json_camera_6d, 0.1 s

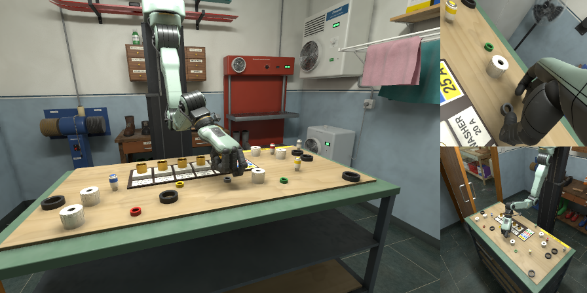R 24 92 659, 5 97 23, 71 13 -69, 23, tips 22 27 129, 22 86 131, 8 53 90, -13 49 79. Base. Camera 300, -2 -96 -27
{"arm": {"position": [0.024, 0.092, 0.659], "rotation": [0.702, -0.203, 0.683, 0.711, 0.126, -0.692], "gripper": 0.023, "thumb": [0.022, 0.027, 0.129], "index": [0.022, 0.086, 0.131], "middle": [0.008, 0.053, 0.090], "ring": [-0.013, 0.049, 0.079]}, "base": [0.000, 0.000, 0.000]}

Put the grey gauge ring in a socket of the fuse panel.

{"arm": {"position": [0.024, 0.107, 0.665], "rotation": [0.702, -0.203, 0.683, 0.710, 0.126, -0.692], "gripper": 0.020, "thumb": [0.023, 0.030, 0.128], "index": [0.023, 0.083, 0.129], "middle": [0.008, 0.053, 0.089], "ring": [-0.014, 0.049, 0.079]}, "base": [0.000, 0.000, 0.000]}
